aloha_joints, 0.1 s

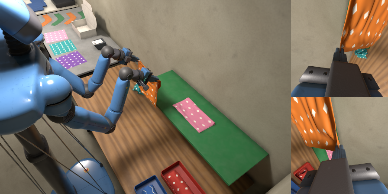R joints -16 28 128 -14 -98 -83, 622 -118 561, 85 -1 -52, 52 0 85, 3. L joints -17 28 127 -14 -98 -83, 624 107 563, 85 0 -52, -52 0 -85, 3. Torso joints 845. Base. Camera 73 -854 1348, 38 58 -72, 85 -53 2
[-0.296, 0.493, 2.218, -0.250, -1.705, -1.448, 0.03, -0.273, 0.480, 2.234, -0.240, -1.706, -1.457, 0.03, 0.845, 0.000, 0.000, 0.000]

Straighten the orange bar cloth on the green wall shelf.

[-0.291, 0.464, 2.191, -0.234, -1.724, -1.436, 0.00, -0.269, 0.455, 2.204, -0.226, -1.725, -1.446, 0.00, 0.845, 0.000, 0.000, 0.000]
